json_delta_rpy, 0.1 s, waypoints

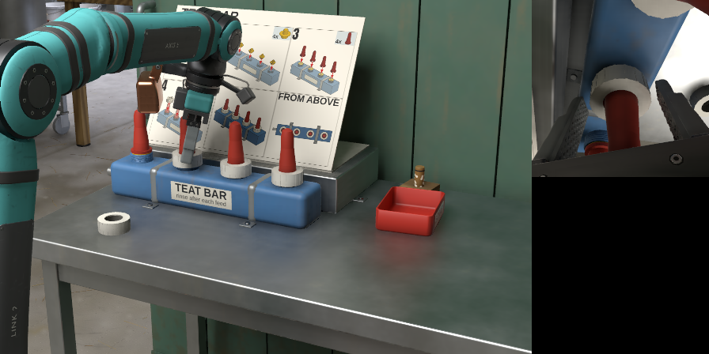R 699 137 103, -13 20 -97, -83 -56 -1, 67. Camera -518 -839 583, 79 52 -32, 55 -84 -1

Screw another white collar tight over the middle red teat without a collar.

{"arm": {"position": {"x": 1.6, "y": 1.9, "z": 0.0}, "rotation": {"roll": -0.3, "pitch": 0.7, "yaw": 47.3}}}
